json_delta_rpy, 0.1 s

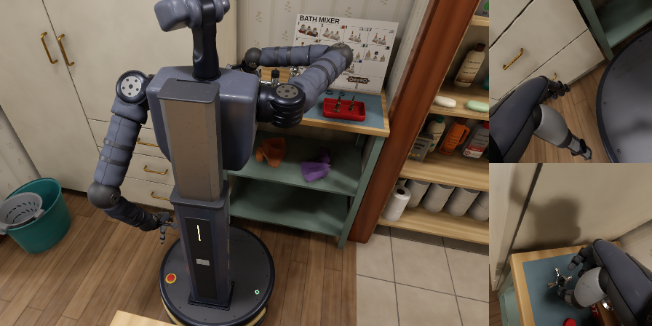R 486 -6 902, 0 0 -100, 75 66 0, 21, tips 15 22 125, 15 72 125, 6 43 74, -10 40 66, -22 39 60. L 68 242 409, 0 0 -100, -100 0 0, 96, tips 15 12 123, 21 -106 124, 4 -106 125, -13 -107 122, -28 -104 102. Base. Camera -770 -228 1673, 72 10 -68, 16 -99 1

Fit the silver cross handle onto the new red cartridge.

{"right": {"position": {"x": 0.6, "y": -0.1, "z": -3.2}, "rotation": {"roll": 0.0, "pitch": 0.0, "yaw": -0.2}}}
